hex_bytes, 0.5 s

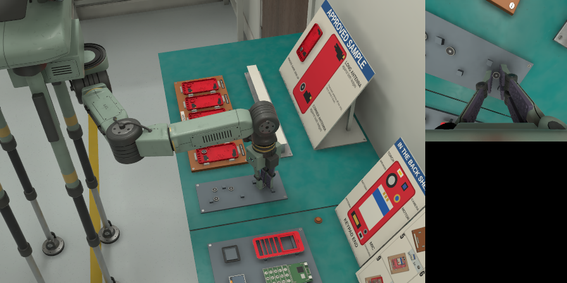R 83 1180 1039, 0 100 0, 82 0 57, 13. Base. Camera 1203, -4 70 72, 100 5 0

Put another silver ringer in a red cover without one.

B827AB6DE7FC857977EE3800800800
